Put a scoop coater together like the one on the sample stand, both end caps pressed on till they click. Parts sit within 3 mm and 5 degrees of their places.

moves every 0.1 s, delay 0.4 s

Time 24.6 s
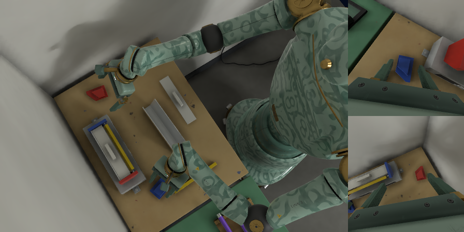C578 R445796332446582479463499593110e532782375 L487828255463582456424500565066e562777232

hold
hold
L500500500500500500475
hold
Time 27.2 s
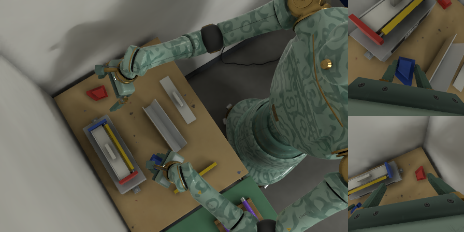C578 R445796332446582479463500593110e532782375 L483823278454584528549498587045e569776222

L501502500
hold
hold
hold
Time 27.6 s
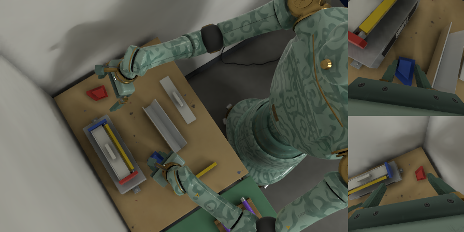C578 R445796332446582479463500593110e532782375 L483830282456582538565499576045e569779224

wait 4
R501499500500500500480 L501499500500500500516
hold
hold
L500499501
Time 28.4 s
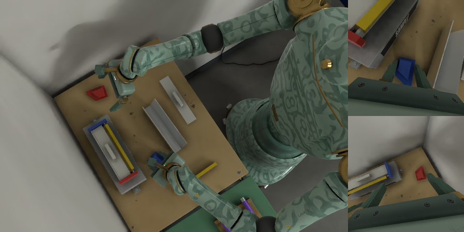C578 R445796332446582479463500593110e532782375 L483831282456582538565500576045e569780224

R505502496500498500500 L500492500
R514506488499496501500 L501479500
R524511478498493502500 L506471491497500501500
R531514471498491502500 L514473476491499503500e508481476
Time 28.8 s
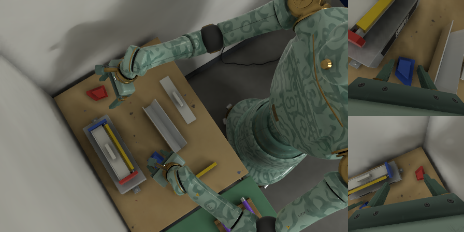C578 R445796332446582479463500593090e532782375 L483830282456582538565500576061e570780224

R535515468498490502500 L521478464487498504500
R537516466498489503500 L525483456485498505500
R537517466498489503500 L527488453484497505500
R537517467497489503500 L527488452483497504500
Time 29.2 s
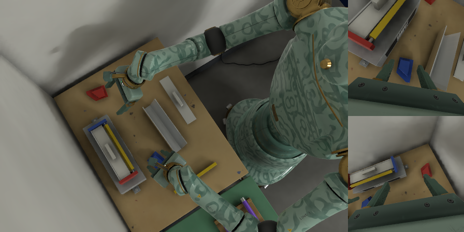C578 R452799325447580474456501590090e535786375 L485822279455582535565503576061e570776221

R536516467497489503500 L526489455483497503500
R536517467497489503500 L525489457484498503500
R535516468497490503500 L522490462486498502500
R532514471498491504500 L518492468489498502500
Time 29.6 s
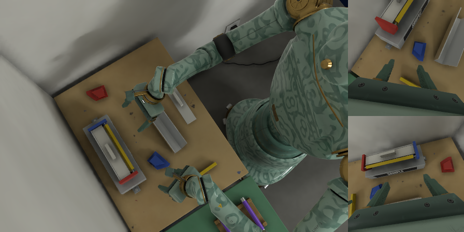C578 R468806311448577463443501582090e544796374 L496815261448584514561524576061e578770208

R528512475498492503500 L513494477491498501500
R523510479498493502500 L510496484493499501500
R517507485498495502500 L506497490
R512506490499496502500
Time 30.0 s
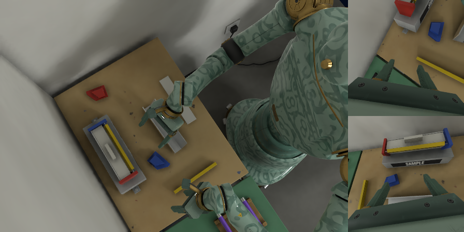C578 R483813298451573452431501572090e552803373 L505811244445583494557542571061e589764199

R508504494
R503501497
hold
hold
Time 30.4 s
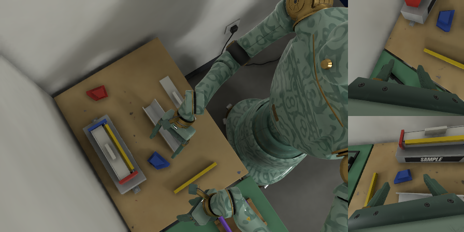C578 R492817290453570446425500566090e557806373 L509809237444582487555549568061e594762196

hold
Re491497508
R500499500e479490519
Re471483526
Re469478526
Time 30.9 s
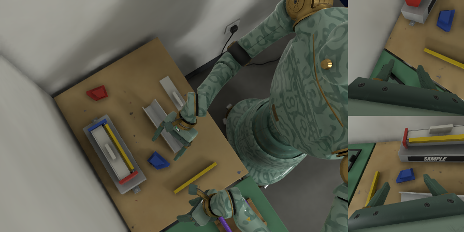C578 R493818288453569445424500565090e558807373 L509809238444582488555548568061e594762196

Re470475524
R501499500e471472520
Re473470517
Re476472514
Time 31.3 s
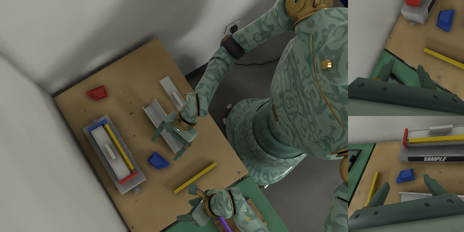C578 R493818288453569446424500565090e551803379 L509809238444582488555548568061e594762196

R500499501
hold
hold
hold
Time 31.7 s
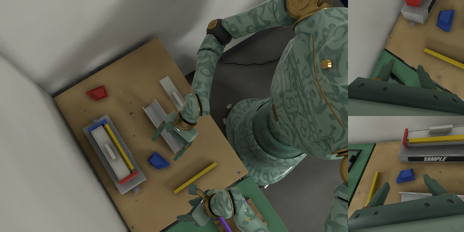C578 R494818288453570446424499565090e539792387 L509809238444582488555548568061e594762196

hold
hold
hold
hold
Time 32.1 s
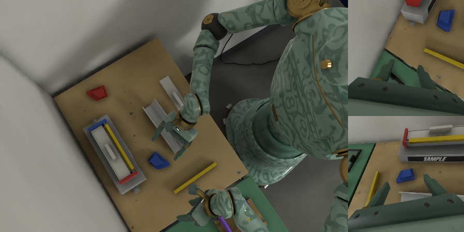C578 R493818289453570446424500565090e535788389 L509809238444582488555548568061e594762196

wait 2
R499509496
R498519491500499500500
R497524489
R496523489
R495520489
R493516490e500499488
R494511492
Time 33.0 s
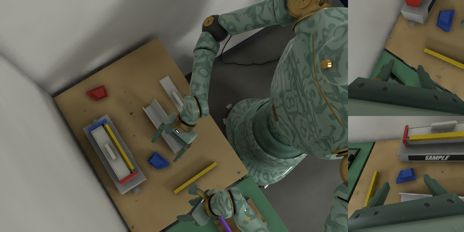C578 R493820287453570446424500565090e536789387 L509809238444582487555548568061e594762196

R496507495
R498503498
hold
hold
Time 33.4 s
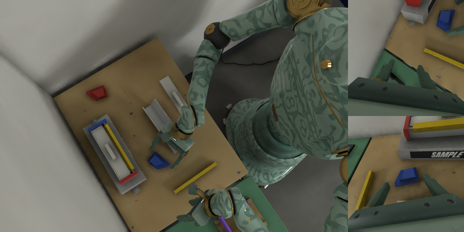C578 R491830282454570445423500564090e537790381 L509809238444582487555548568061e594762196

hold
R500500500
R500500500500500500475
hold
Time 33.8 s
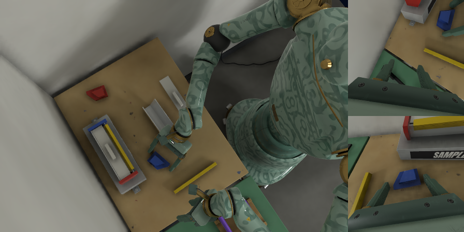C578 R489832280454570445423500564090e537790379 L509809238444582488555548568061e594762196

R501499500
hold
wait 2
R500497500
R500486501
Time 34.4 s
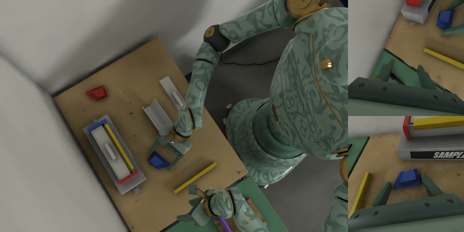C578 R489832280454570445423500564070e537790379 L509809238444582488555548568061e594762196

R499472504503499501500
R498462511511496503500
R496457519519493505500
R494454525524490507500
R493454529528489508500e477457500
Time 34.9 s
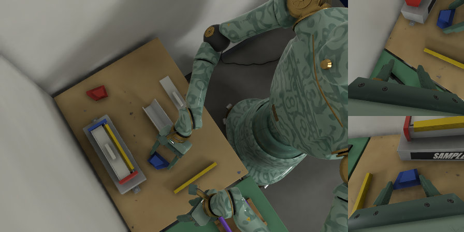C578 R489830280454570445423500564070e537790380 L509809238444582488555548568061e594762196

R493457531530489508500
R492460532531488507500
R492474532532488505500
R492486533533487503500
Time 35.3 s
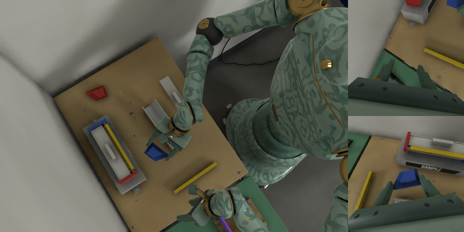C578 R487813288453577458419480554070e529779381 L509809238444582488555548568061e594762196

R493495534533486500500
R493499534533486497500
R492506535533486495500
R493514535532487493500
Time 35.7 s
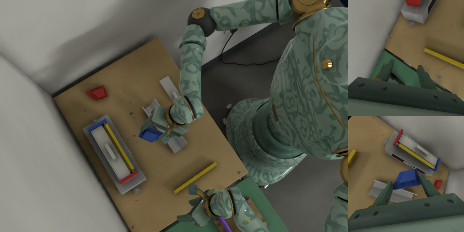C578 R484798301449585485415453525070e522762380 L509809238444582488555548568061e594762196

R493525535532487490500
R494534533531488489500
R494537531529488488500
R495533527525489489500
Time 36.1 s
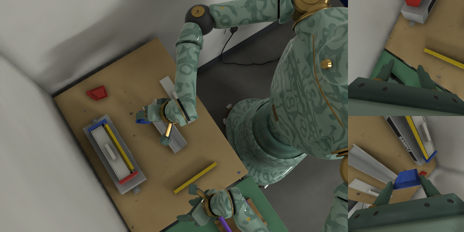C578 R480798315451586515413453483070e521755378 L509809238444582488555548568061e594762196

R496529522519492492500
R498526515513495495500
R499519507506497498500
R500514502
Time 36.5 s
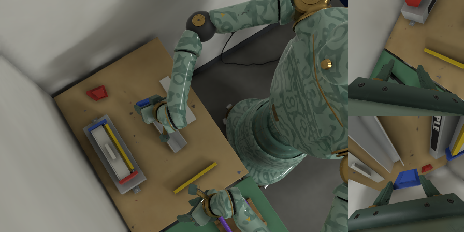C578 R477811329458579544414482452070e522759373 L509809238444582487555548568061e594762196

R500507500500500500500
R501502500
hold
hold
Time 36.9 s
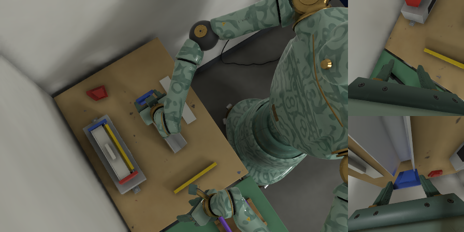C578 R476821336461572557418500443070e524765370 L509809238444582487555548568061e594762196

hold
hold
hold
hold
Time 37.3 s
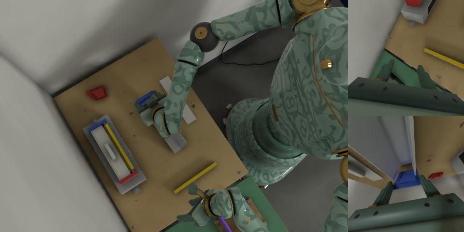C578 R476824336461572557418501442070e525766369 L509809238444582488555548568061e594762196

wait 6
R502504501500499500500
R503509501500498500500
R504508499
R504504496
R505501494
R505500494
R504500495
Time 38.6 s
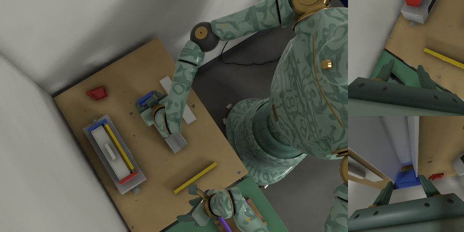C578 R476826336460572556419501441070e525767370 L509809238444582488555548568061e594762196

R503500497
R502500498
hold
hold
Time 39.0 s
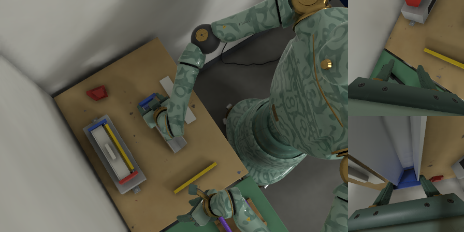C578 R478827334460572556419501441070e526768368 L509809238444582488555548568061e594762196

hold
R500499501500500500513
hold
hold
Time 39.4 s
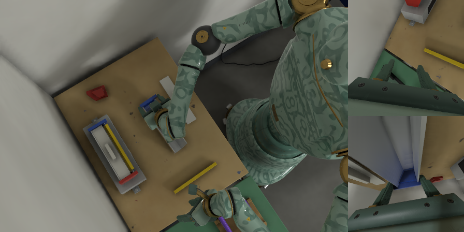C578 R479827333460572556419501441070e526768367 L509809238444582488555548568061e594762196

hold
R502495497
R506486493
R508476489
R508468489
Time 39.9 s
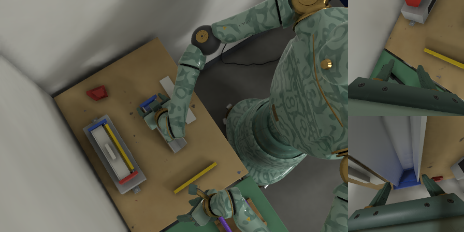C578 R479827333460572556419501441083e526768368 L509809238444582488555548568061e594762196

R506464491e493474496
R504465496e491467497
R502469499e493467499
R501473500e495471499
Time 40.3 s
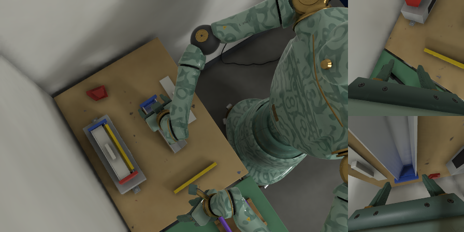C578 R481820330459572556419501441083e525765367 L509809238444582488555548568061e594762196

R500479500e497477499
R500485501
R500491501
hold
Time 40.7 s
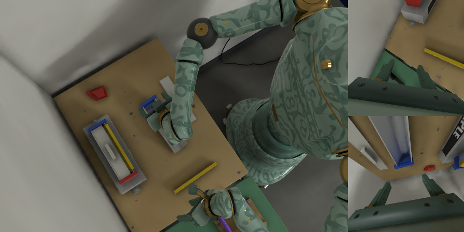C578 R482806328459572556419500441083e522753366 L509809238444582488555548568061e594762196

R501499500
hold
hold
hold
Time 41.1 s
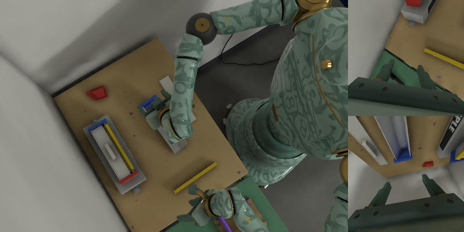C578 R482801328460572556419501441083e521746366 L509809238444582488555548568061e594762196

R500501499499499499500
R500503498498497496500
R500506496497495493500
R500508494496492491500e500507506
R500510492494490490500e499508507
R498510491492488489500e499510510
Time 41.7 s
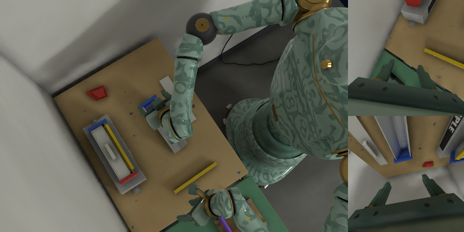C578 R482801328460573556420501441083e521746366 L509809238444582488555548568061e594762196

R496511490490485488500
R493509490489482489500
R490509490488480490500
R486507491488478492500
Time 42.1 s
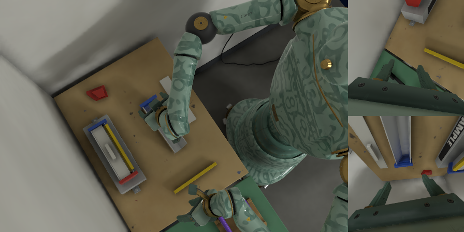C578 R482804325464580547427507432083e521749369 L509809238444582488555548568061e594762196

R481504494488477496500e503520519
R476501498488477500500e505522521
R472499502488477503500e506521522
R469496507490477507500e507519522
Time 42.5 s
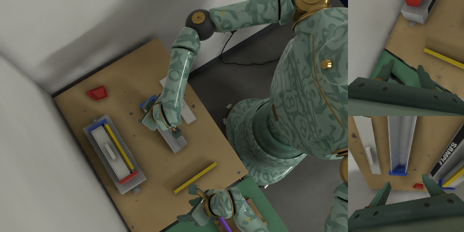C578 R479809321470592525447506415083e521756375 L509809238444582488555548568061e594762196

R467494514492478510500e507519523
R466492519495479513500e508518522
R465491524497481515500e509517521
R466490528500484517500e509514520
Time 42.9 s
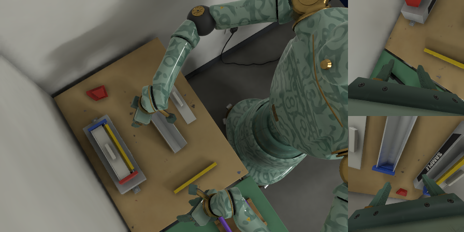C578 R469810319468595499478491403083e523764383 L509809238444582488555548568061e594762196

R469490531502487517500e509513519
R472489531503488517500e509512517
R476490530504490515500e508510514
R481492527505493513500e507508512
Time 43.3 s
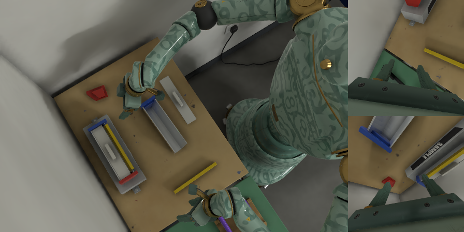C578 R455807326457588479511482402083e526771391 L509809238444582488555548568061e594762196

R485494522505495510500e505506509
R489495517504497508500e504504507
R494497510503498505500e503503504
hold
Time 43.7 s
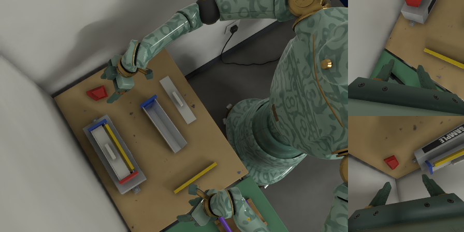C578 R442803339442577473531490405083e529776398 L509809238444582488555548568061e594762196

R500499501
hold
hold
R501510500500500500483
